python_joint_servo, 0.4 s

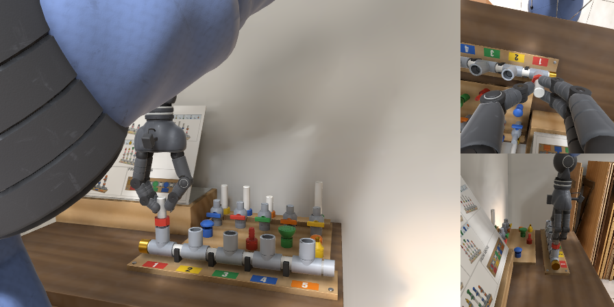R joints 126 16 -110 127 -62 22 90, 533 40 960, 1 0 -100, -34 94 0, 5, tips 0 -15 176, 15 11 177, -15 14 177. Torso joints 568. Camera -35 -471 1168, 85 51 -14, 51 -86 -1
arm.servo_j([2.195, 0.283, -1.915, 2.222, -1.090, 0.376, 1.575])
arm.gripper.move(0.005)
arm.move_thumb(0.000, -0.015, 0.176)
arm.move_index(0.015, 0.011, 0.177)
arm.move_middle(-0.015, 0.014, 0.177)
torso.move(0.568)

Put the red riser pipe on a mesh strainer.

arm.servo_j([2.163, 0.290, -1.880, 2.218, -1.131, 0.373, 2.322])
arm.gripper.move(0.000)
arm.move_thumb(0.000, 0.001, 0.169)
arm.move_index(0.015, 0.002, 0.173)
arm.move_middle(-0.015, -0.002, 0.171)
torso.move(0.567)
